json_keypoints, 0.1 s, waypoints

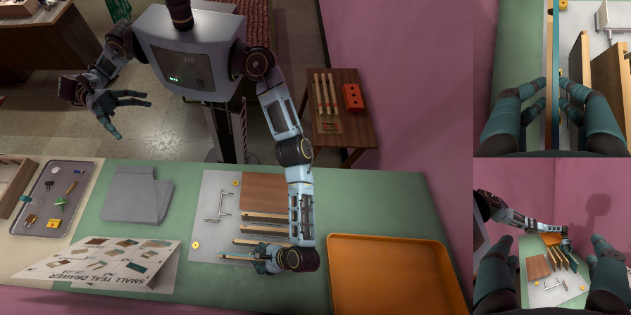R 328 -69 495, 12 99 -7, 99 -12 3, 112, tips 19 -66 131, 19 66 131, -19 66 131, -19 -66 131. L 537 390 106, 12 -48 -87, -97 -25 0, 13, tips 19 15 131, 19 -14 132, -19 -14 132, -19 15 131. Base. Camera 584 374 947, -43 -21 -88, -34 94 -6
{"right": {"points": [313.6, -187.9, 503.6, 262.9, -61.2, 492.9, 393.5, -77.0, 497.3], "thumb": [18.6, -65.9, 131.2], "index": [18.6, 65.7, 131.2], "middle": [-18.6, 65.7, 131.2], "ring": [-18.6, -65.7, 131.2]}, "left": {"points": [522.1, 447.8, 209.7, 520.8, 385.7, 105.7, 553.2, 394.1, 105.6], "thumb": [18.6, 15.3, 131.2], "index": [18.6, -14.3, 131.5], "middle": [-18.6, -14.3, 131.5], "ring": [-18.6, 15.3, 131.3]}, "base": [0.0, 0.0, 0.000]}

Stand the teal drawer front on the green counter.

{"right": {"points": [313.4, -188.0, 503.6, 262.7, -61.4, 492.9, 393.3, -77.1, 497.5]}, "left": {"points": [521.5, 447.9, 210.3, 527.0, 387.6, 106.2, 546.4, 392.5, 106.3], "thumb": [18.6, -11.1, 116.7], "index": [18.6, 23.1, 106.1], "middle": [-18.6, 23.1, 106.1], "ring": [-18.6, -23.1, 106.1]}, "base": [0.1, 0.1, 0.000]}
